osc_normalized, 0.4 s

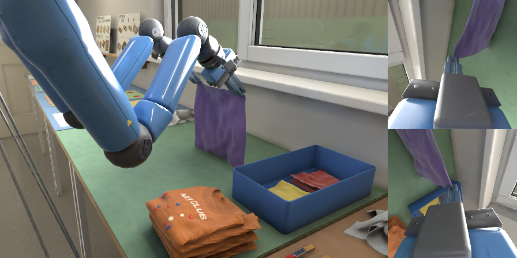R 616 -36 1035, 70 0 -71, 71 0 70, 2. L 617 198 1036, 71 0 -71, -71 0 -71, 2. Base. Camera 43 -698 1209, 51 80 -32, 84 -54 0

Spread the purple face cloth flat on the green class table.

[-0.186, -0.004, -0.109, 0.000, 0.000, 0.000, 1.00, -0.185, -0.002, -0.106, 0.000, 0.000, 0.000, 0.95, 0.000, 0.000, 0.000]
